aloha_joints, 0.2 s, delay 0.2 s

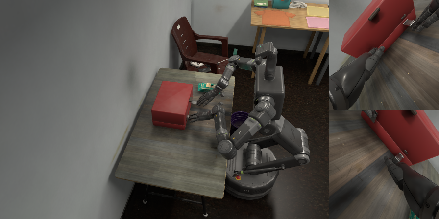R joints 61 47 -80 129 34 -79 66, 387 -119 747, -12 -3 -99, 96 26 -12, 29, tips 55 104 74, 26 143 97, 5 152 104, -18 145 98, -40 123 85. L joints 58 47 -73 130 27 -79 64, 420 116 776, 3 -1 -100, -97 26 -3, 29, tips 56 -104 75, 27 -144 97, 4 -153 103, -18 -145 97, -39 -121 88. Torso joints 214. Base. Camera 315 1461 2257, 20 -68 -71, -97 -24 -4
[1.007, 0.817, -1.273, 2.267, 0.473, -1.372, 1.118, 0.31, 0.056, -0.104, 0.075, 0.027, -0.144, 0.097, 0.004, -0.153, 0.103, -0.018, -0.145, 0.097, -0.039, -0.121, 0.088, 1.068, 0.819, -1.390, 2.249, 0.594, -1.381, 1.150, 0.30, 0.055, 0.104, 0.074, 0.026, 0.143, 0.097, 0.005, 0.152, 0.104, -0.018, 0.145, 0.098, -0.040, 0.123, 0.085, 0.214, 0.000, 0.000, 0.000]

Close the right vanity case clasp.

[1.006, 0.816, -1.272, 2.266, 0.470, -1.373, 1.119, 0.34, 0.055, -0.104, 0.075, 0.027, -0.144, 0.096, 0.003, -0.158, 0.093, -0.018, -0.145, 0.097, -0.040, -0.123, 0.085, 1.081, 0.822, -1.376, 2.268, 0.609, -1.401, 1.154, 0.33, 0.055, 0.104, 0.075, 0.027, 0.143, 0.097, 0.003, 0.158, 0.096, -0.018, 0.144, 0.097, -0.040, 0.123, 0.085, 0.214, 0.000, 0.000, 0.000]
